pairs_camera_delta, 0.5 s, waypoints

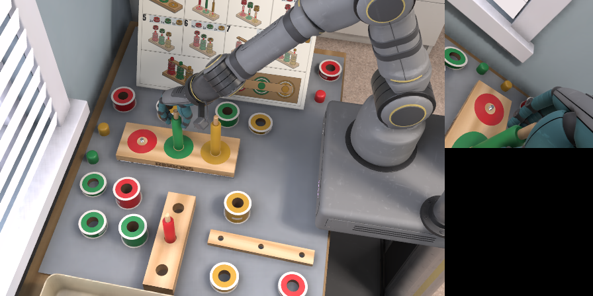R -98 -58 1192, -2 57 82, -89 -39 25, 22, tips 13 22 105, 20 56 105, 6 57 105. Base. Camera 1848, 2 -56 -83

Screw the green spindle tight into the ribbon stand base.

position x=+0 y=+0 z=+0 rotation rx=+0.6 ry=+4.6 rz=+6.9 grip=-21 thumb thumb_x=+1 thumb_y=+15 thumb_z=-4 index index_x=-1 index_y=-10 index_z=-2 middle middle_x=-1 middle_y=-9 middle_z=-2 | base forward=+0 left=+0 turn_left=+0.0
